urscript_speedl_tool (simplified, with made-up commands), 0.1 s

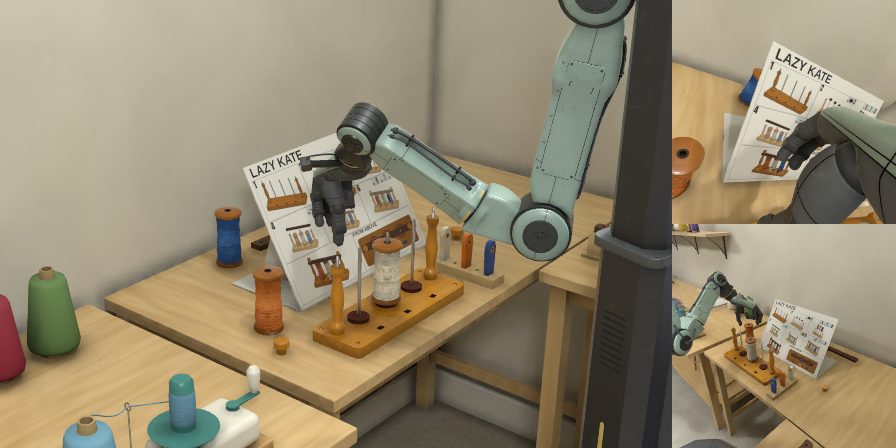R -4 816 1896, 1 100 1, -28 -1 96, 69, tips 19 12 149, 30 100 150, 8 100 150, -14 49 79. Base. Camera 1013, 0 39 92, 100 -1 0

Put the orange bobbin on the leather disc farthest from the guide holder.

speedl(in_tool([0.226, 0.004, 0.070, 0.05, 0.05, -0.18]), a=5)
rq_move(102)
set_thumb([0.000, 0.000, 0.000])
set_index([0.000, 0.000, 0.000])
set_middle([0.000, 0.000, 0.000])
set_ring([0.000, 0.000, 0.000])
set_base([0.000, 0.000, 0.00])
